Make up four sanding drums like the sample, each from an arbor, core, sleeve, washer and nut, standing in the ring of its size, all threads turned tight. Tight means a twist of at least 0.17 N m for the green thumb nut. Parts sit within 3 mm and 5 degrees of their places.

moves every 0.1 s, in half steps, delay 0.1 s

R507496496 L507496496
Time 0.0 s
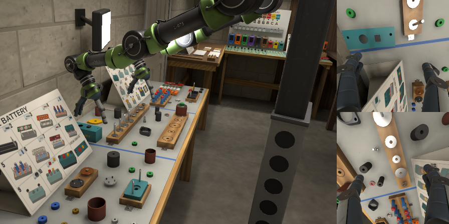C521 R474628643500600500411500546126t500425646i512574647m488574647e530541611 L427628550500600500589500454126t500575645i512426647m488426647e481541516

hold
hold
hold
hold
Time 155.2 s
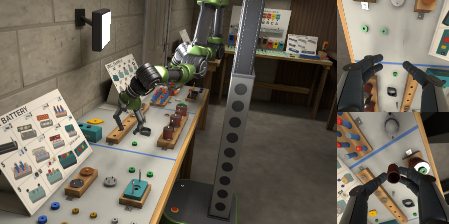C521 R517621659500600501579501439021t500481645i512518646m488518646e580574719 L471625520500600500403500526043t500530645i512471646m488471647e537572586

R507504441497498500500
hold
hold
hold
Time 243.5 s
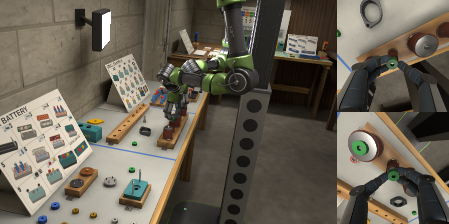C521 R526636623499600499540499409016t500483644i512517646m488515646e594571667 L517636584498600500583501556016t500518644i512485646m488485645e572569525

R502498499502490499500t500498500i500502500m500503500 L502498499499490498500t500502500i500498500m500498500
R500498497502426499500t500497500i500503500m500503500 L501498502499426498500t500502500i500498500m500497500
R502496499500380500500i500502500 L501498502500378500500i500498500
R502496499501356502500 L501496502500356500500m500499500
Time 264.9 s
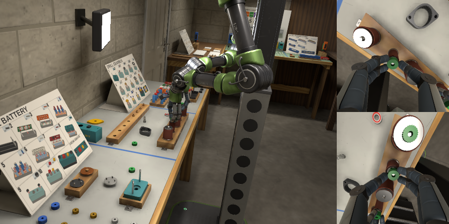C521 R526636622501600500599499514018t500481645i512517646m488516646e611563676 L517636583500600499469501595017t500519645i512484646m488484646e582561508

R498500501501636502500t500506498m500497499 L503500503502636499500t500487495i500510496m500509497
R498500501501648502500t500507498i500495499m500496499 L501500502503650497500
R498500501501654502500t500508497i500494498m500495498 L501500502503656497500
R501500502503656500500t500510496i500493498m500494498 L502500499503656497500
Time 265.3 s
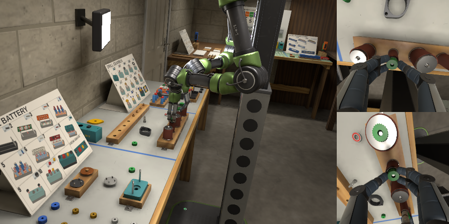C521 R526636623500600499582499443016t500482645i512516646m488515646e599568673 L517637584499600498542502591015t500517645i512485646m488485646e579566521

R501500502503644500500t500506498i500495499m500496499 L502500499500644497500t500492497i500507498m500506498
R503498500503602500500t500501500i500499500m500499500 L502498499500602497500t500498500i500502500m500502500
R502498499502544499500t500498500i500501500m500501500 L503498500499544496500t500501500i500499500m500499500
R502498499502468499500t500497500i500502500m500503500 L502498499499468498500t500502500i500498500m500497500
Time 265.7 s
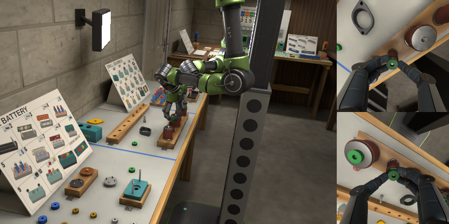C521 R526636623499600500526500404017t500482645i512517646m488515646e593571666 L517636584499600500590501543017t500518645i512484646m488484646e570570525

R500498497502408499500t500497500i500503500m500503500 L503498500499408498500t500503500i500496500m500496500
R499498498500370500500m500503500 L501498502500370500500
R500496500500352500500i500502500 L501496502500354500500
R500496500500346500500t500499500i500502500m500503500 L500496500501346502500i500498500m500498500
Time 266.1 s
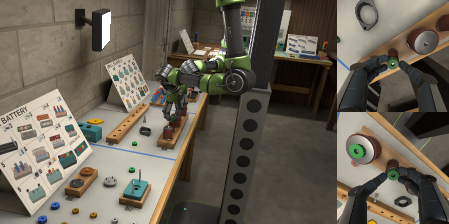C521 R526636622501600500556499417023t500479645i512520646m488518646e595570669 L517637584500600499572501570023t500521645i512481646m488481646e575568523

R502494499500348503500t500498500 L498494501501348502500t500501500i500498500m500498500
R500496497498362504500 L497496500503362503500
R500496497498378504500m500501500 L498496501503378503500t500501500
R497496497498398504500t500504501i500496501m500497501 L498496501505398503500t500495500i500505500m500504500
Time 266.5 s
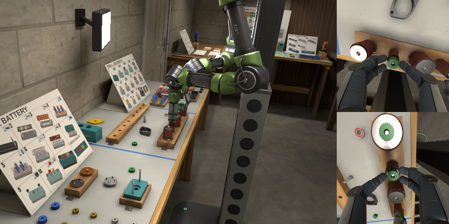C521 R527636622502600501598498482027t500477645i512521646m488521646e605565676 L517636584501600497501503600026t500522646i512479647m488479646e582563514

R496498498498430504500i500496501 L498498504505430503500
R494500500498468504500t500504500i500495500m500496500 L498500504505468503500t500500499i500505500m500504500
R497502500497516503500t500501499i500498499m500499500 L498502501501516502500t500498499i500501500m500499500
R500502500498556501500t500505498i500495498m500497499 L500504500498556501500t500494498i500503499m500503499
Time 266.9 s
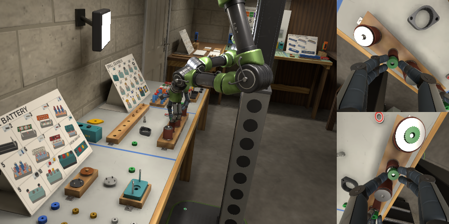C521 R526636622500600501597499525021t500481646i512518647m488518647e612563675 L517636584501600500458501591020t500520646i512483647m488482646e581561506

R498502501498584501500t500507498i500494498m500495499 L501502502500586500500t500493498i500504498
R498502501500610500500i500494498 L501502502500612500500
R498502501501632502500t500508497i500494498m500496498 L501500502502632499500t500493498i500504499m500504499
R498500501501646502500t500509497i500492498m500495498 L503500500503646497500t500492497m500505498
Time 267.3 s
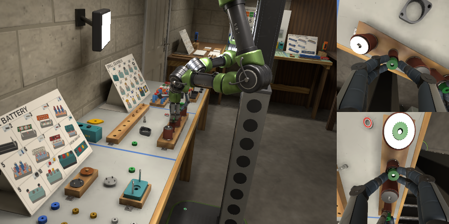C521 R526636622501600500600499491017t500482645i512517646m488515646e607564677 L517637584500600498492502600017t500518645i512485646m488483646e583562512

R498500501503654503500t500511496m500495498 L503500500503654497500t500490497i500505498m500506498
R501500502501656502500t500512496i500491497m500494498 L503500500503656497500t500490497i500507498m500508498
R503500500503650500500t500509497i500492498m500495499 L502500499500650497500t500492497i500506498m500506498
R503500500502612499500t500503499i500497499m500498499 L502498499500612497500t500498499i500502499m500502499
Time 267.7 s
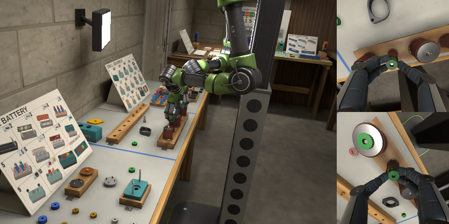C521 R526636623500600499564499423016t500483645i512517646m488515645e597569671 L517637584498600499564501577016t500517644i512485646m488483646e577567522

R502498499503558497500t500499500i500501500m500501500 L502498499499560496500t500501500i500499500m500499500
R502498499503484497500t500497500i500503500m500502500 L502498499499484496500t500502500i500497500m500498500
R500498497502420499500t500496500i500504500m500503500 L500498500499420498500t500503500i500497500m500497500
R502498499500376500500 L502498499500376500500
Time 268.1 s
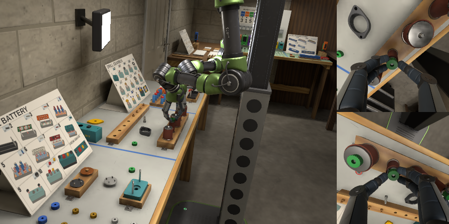C521 R526636623500600500527500404019t500481645i512518647m488517646e593571666 L517637584500600500590500543019t500519645i512483646m488482646e570570525

R502496499500354500500 L501496502500354500500
R502494499501346502500i500502500m500502500 L501496502501346502500
R499494498500346503500t500499500m500502500 L500494500501346502500i500498500
R499496498500360503500m500502501 L499496498501360502500m500499500
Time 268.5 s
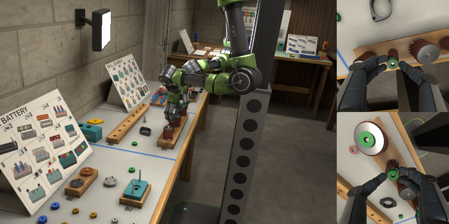C521 R526636622501600500582499442025t500478645i512521646m488519646e599568673 L517636584500600498543501590024t500521645i512481646m488480646e579566520

R499496498498376504500t500499501m500502501 L497496500503376503500t500501500i500498500
R499498498498392504500t500502501i500497500m500498501 L498498501504392505500t500499501i500502501m500502501
R496498498498422504500t500504500i500495500m500495500 L498498504504424505500t500502501i500504501m500504501
R496500498t500505500 L498498504505456503500
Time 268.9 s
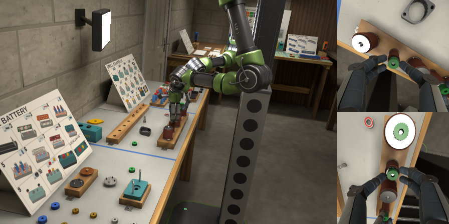C521 R527636622502600501600498509027t500478646i512521646m488521647e609564676 L517636583501600498474503596025t500522645i512480646m488479646e582561510

Rt500503500i500498500m500499500 L498500504t500499500i500501500m500501500
Rt500503499i500498499m500497499 Lt500494499i500503499m500503499
Rt500507497i500494498m500494498 Lt500489497i500506498m500506498
Rt500505498i500495499m500495499 Lt500495500i500502500m500503500
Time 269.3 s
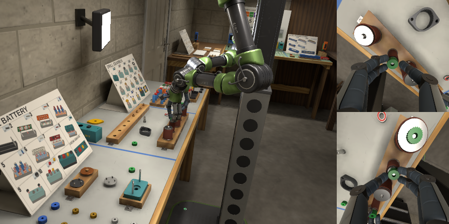C521 R526636622500600501596500528018t500482645i512518647m488517646e612563675 L517636584500600500456500590019t500520645i512483647m488483647e580560506

Rt500505498i500495498 Lt500498499i500504499m500503499
Rt500506498i500494498m500495498 Lt500493497i500508497m500507497
Rt500507498i500493498m500494498 Lt500488495i500511496m500511496
hold
Rt500508497i500492498m500494498
hold
R497500500
hold
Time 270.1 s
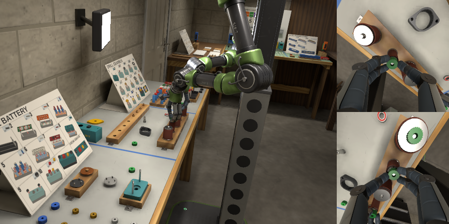C521 R526636622500600500596500528016t500484645i512517646m488515646e613563675 L517636584500600500456500590016t500518644i512485646m488485646e580560505

hold
R500500500
hold
hold
R500500500500530500500 L502500499500528500500
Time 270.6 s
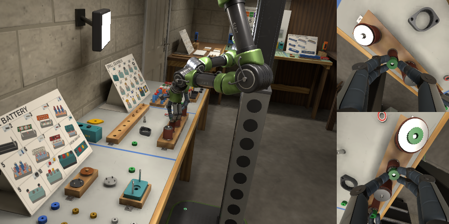C521 R526636622500600500596500528016t500484644i512517646m488515646e612563674 L517636584500600500456500590016t500518644i512485646m488485646e580560505

R501502502499558498500 L502500499497558500500
R498502501500586500500 L500500500500586500500
R498502501500610500500i500492497m500494498 L501500502500610500500
R498502501501630502500t500510497i500491497m500493498 L501500502502632499500
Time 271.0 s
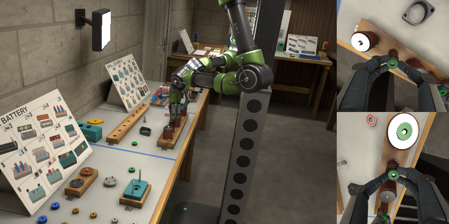C521 R526636622501600500600499500015t500483644i512517646m488515646e609564676 L517636584500600498483502598015t500518644i512485646m488485646e582561509

R500500503501646502500t500511496m500492497 L501500502502646499500
R500500503503654503500t500512495i500491496 L501500502503654497500
R501500502503656500500 L502500499502656496500
R501500502503652500500t500510497i500492498m500494498 L502500499502652496500t500491497i500508497m500507498
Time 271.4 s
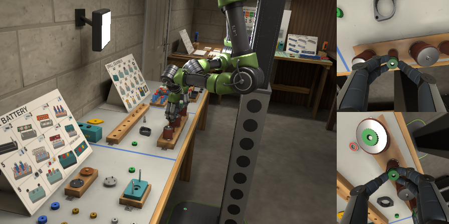C521 R526636623500600499573499432015t500483644i512516646m488514646e599568673 L517636584499600499554502584015t500518644i512485646m488486646e579566520

R503500500503616500500t500504499i500497499m500497499 L502500499500616497500t500496499i500503499m500503499
R502500499503566500500t500499500i500501501m500499500 L502500499500566497500t500501500i500499500m500499500
R502500499502492499500t500498500i500502500m500501500 L502498499499492498500t500502500i500498500m500498500
R500498497502426499500t500497500i500503500m500503500 L500498500499426498500t500503500i500497500m500497500
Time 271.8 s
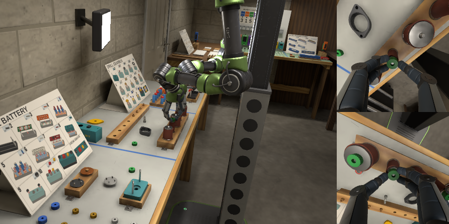C521 R526636623499600500526500403018t500481645i512518646m488515646e592571666 L517636584499600500590501543019t500520645i512484646m488484646e571570525

R500498500502380499500i500503500 L501498502499380498500t500503500m500497500
R500496500500356500500t500498500 L501496502500356500500
R500496500500348500500 L501496502501348502500
R502496499500346500500i500501500m500503500 L500496500501346502500t500499500i500497500m500497500
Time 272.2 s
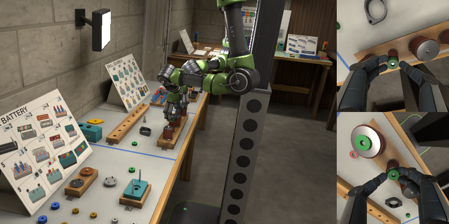C521 R526636622501600500574499433023t500479645i512520646m488518646e597569671 L517636584500600498553501585024t500522645i512481646m488481646e577567522

R500496497500358503500t500499500i500501500m500503500 L499496498501358502500t500500501
R500496497498374504500i500501500m500503500 L499496498504374502500
R499496498498390504500t500501500i500498500m500498500 L498496501504390505500t500499500i500502500m500502500
R497498500498420504500t500504500i500496500m500496500 L500498503504420505500t500495500i500504500m500504500
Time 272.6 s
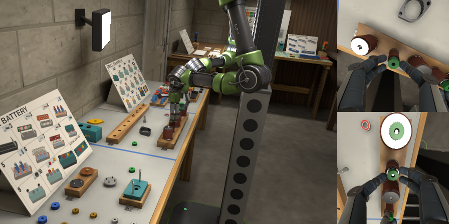C521 R526636622502600501600498500026t500478645i512521646m488521646e607565676 L517636583501600498482502598027t500523646i512479646m488479646e582562513

L498500504t500499500i500504500
R497500500497502503500t500504500i500496500m500496500 L500502503503504503500i500504500m500504500
R500502500498544501500t500501500i500499500m500500501 L500502500501546502500t500497499i500501500m500501500
R498502501498576501500t500505498i500496498m500496498 L500502500500578500500t500491497i500505498m500504498
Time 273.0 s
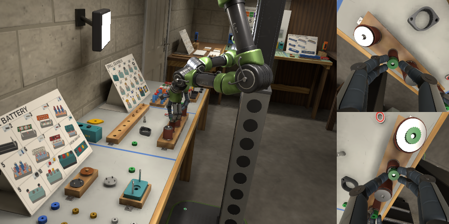C521 R526636622500600500598499519019t500481645i512518647m488517647e611563675 L517636583500600499464501593020t500521646i512484646m488484646e581561507

R498502501498604501500t500510496i500492497m500493497 L500502503502604499500t500486495i500508497m500507497
R497502503498626501500t500511496m500492497 L503500503502626499500t500485495i500509497m500508497
R498500501501644502500t500511496i500493498 L504500502502644499500i500506498m500508497
R500500500501652502500m500492497 L503498500503654497500i500506498m500509497
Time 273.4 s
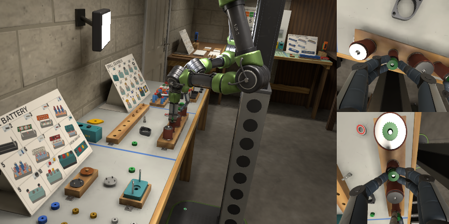C521 R526636623501600499595499470016t500483644i512515645m488516646e605565677 L517637584499600498513502599015t500518645i512486645m488484645e583563514

R499498498503656500500m500491497 L503500497503658497500t500488495
R499498496503656500500i500498499m500489496 L500498497502656496500i500510497m500507498
R496498495503624500500t500511496i500499500m500486496 L500498497500624497500
R496498495503580500500 L497498500499580496500t500489496i500513495m500505498
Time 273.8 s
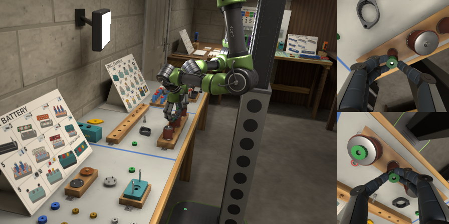C521 R527637623500600499544499410014t500484644i512512644m488518646e596570670 L518637583498600500581501559014t500516644i512482646m488487645e575568523

hold
R495498497t500511496m500485494 L497498503i500515494m500502499
hold
hold
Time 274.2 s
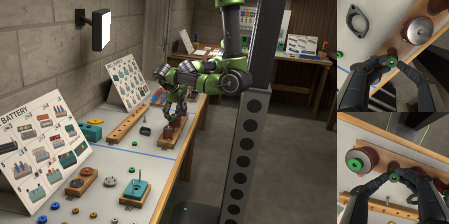C521 R527636623500600500521500402013t500484644i512511644m488518647e592571665 L518637583500600500593500538013t500516644i512482647m488489644e570570526

Rm500484494
hold
Li500517493m500501500
Rt500507498m500490497 Lt500494498i500510497
Rt500501500m500498500 Lt500499500i500502500m500501500
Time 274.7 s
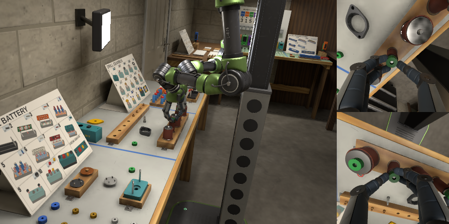C521 R527636623500600500520500402013t500484644i512511644m488518647e592571665 L518637583500600500593500537013t500516644i512482646m488489644e570570526

Rt500499500i500501500m500501500 Lt500501500i500499500m500499500
Rt500498500i500503500m500502500 Lt500502500i500498500m500497500
Rt500497499i500504500m500503499 Lt500503500i500497500m500496500
Rt500497500
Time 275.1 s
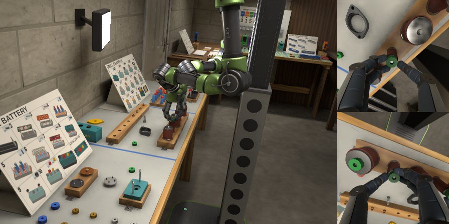C521 R527636623500600501520501402017t500482644i512511644m488521647e592571665 L518636583500600500593500537018t500518644i512479647m488488644e570570526

Rt500499500i500504501m500502500 Li500499500m500497500
Ri500502500m500500501
hold
R500498497m500499500 L500498500
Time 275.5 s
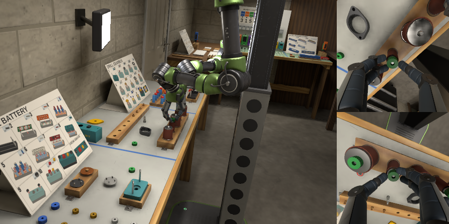C521 R526636623500600500520500402022t500480644i512516645m488523647e592571665 L517636584500600500593500537022t500520645i512478647m488484645e569570526

R500496497500484500500 L501496502501484502500
R499496498500440500500 L498496501501440502500m500501500
R499498498500396500500 L498498501501396502500
R500498497500364500500i500499500 L500498500500364500500
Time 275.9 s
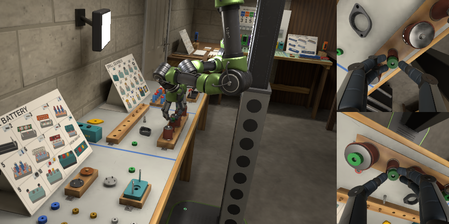C521 R526636623500600500534500406022t500480644i512517645m488522647e592571666 L517636584500600500587500550022t500520645i512478647m488484645e570570525

R502498499500350500500 L500498500500350500500t500499499
R502498499500346503500i500498500 L500498500501346502500
R502500499498362501500t500498501i500503502m500494500 L500498500501362502500t500502501i500506500m500501502
R499500498497404500500 L498500501500404503500
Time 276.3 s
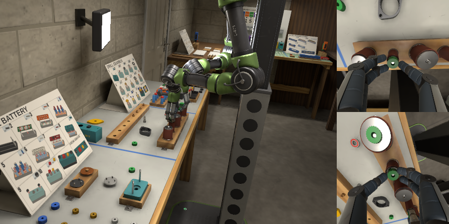C521 R526636622502600500590499457022t500480644i512517645m488522647e600567674 L517636584500600498527502596022t500520644i512478647m488485645e580566520

R497500500497446497500t500498501i500503501 L498500501497448503500t500503501i500506499m500502501
R497500500497478497500m500494500 Li500506499m500503500
Rt500508498i500493498m500494498 Lt500492498i500507498m500506498
Rt500519492i500484494m500487494 Lt500481493i500513495m500513495
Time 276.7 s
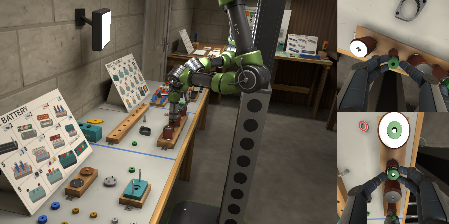C521 R526636622503600500599497488020t500479645i512519646m488514647e606565675 L517636584500600497495503600019t500522645i512486646m488486646e582563513

Rt500527487i500478491m500481490 Lt500476489i500516492m500517492
R500500500500502500500t500520491i500483494m500484493 Lt500483493i500513494m500514494
R500500500500508500500t500514494i500485495m500489496 L501500502500506500500t500483493i500514494m500516493
R499498498500520500500 L501500502500520500500t500484494
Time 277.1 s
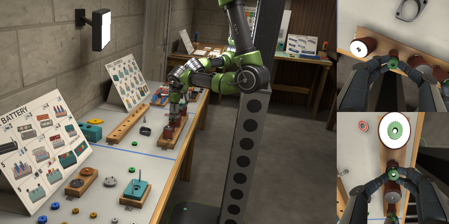C521 R526636622503600499599497487013t500484643i512517646m488512645e606565675 L517636584500600497496503600014t500518644i512487646m488487646e582563513

R499498498500534500500i500485494 L500500500500534500500
R500498500500544500500 L500500500500544500500
R500498500500550500500 L500498500500550500500
R498498501500552500500 L500498503500552500500t500482493i500515494m500517493
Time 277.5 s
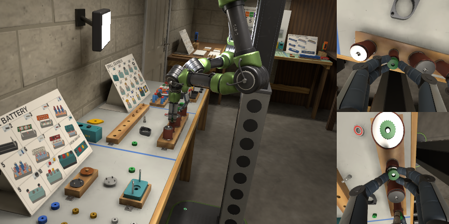C521 R526636622503600498595496468014t500484643i512517646m488512646e604566675 L517636584499600496515504599014t500518644i512487646m488487646e581564516

R498500501501552502500t500517493i500483494m500486494 L500498503500552500500t500479491i500517493m500519492
R498500501501552502500t500519491i500481492m500484493 L500498503500552500500t500477490i500519492m500521491
R500500500500552500500t500522490i500479491m500482492 L500498503500554500500t500476489i500520491m500522490
R500500503502554499500m500485493 L501500502500554500500m500522489
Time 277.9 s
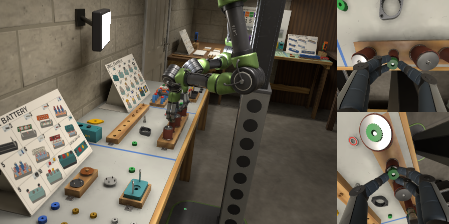C521 R526636622502600498582497444011t500484643i512517646m488508644e600568673 L517636584498600497541504591013t500518644i512488646m488487646e579566519

R501500504502554499500i500477490m500490495 L501500502500554500500i500519491
R502498506502554499500 L500500503500554500500
R503498503500554500500 L498498504500554500500i500521490m500519491
R503498503500554500500 L498498504500554500500
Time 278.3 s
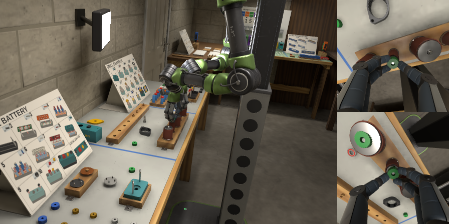C521 R525636622502600497566497425011t500484643i512517646m488507644e597569670 L517637583497600497562504578013t500518644i512486646m488490645e577567521

R503500503500554500500 L497498505500554500500
R504500505502554499500t500521489i500476489m500495498 L497498505500554500500
R507500505502548499500t500521489i500474488m500503502 L498498507500548500500i500524489m500515493
Rm500506503 L497498508500534500500
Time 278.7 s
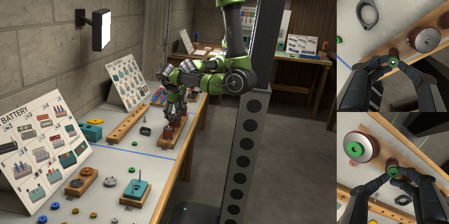C521 R525636622501600497540497409007t500485643i512518646m488500640e594571667 L518637583497600498583504556011t500517644i512484646m488494644e573569523

R505500503500518500500 Li500526488m500511494
hold
hold
Rt500520490i500473487 Li500527487m500509495
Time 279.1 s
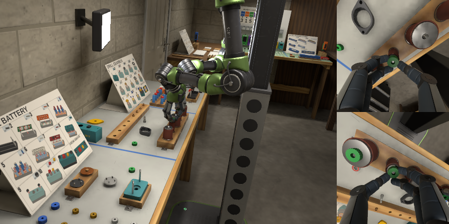C521 R525636622500600497533497406007t500486643i512518646m488502641e594571666 L518637583497600498587504549011t500517644i512484646m488495644e572569524

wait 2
R504500502500516497500 L497498508500516500500
R504500502500528497500i500472486m500504503 L497498508500528500500
R504500502500528497500 L497498508500528500500
hold
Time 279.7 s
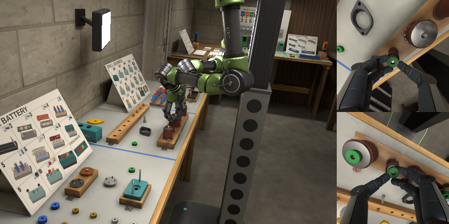C521 R525636622501600497526497403008t500486643i512518646m488503642e593571665 L518637583497600498591504542011t500517644i512483646m488495644e570570524

Li500528486m500507496
Rm500500501
Rt500519491i500474487m500490494
Li500529486m500506497
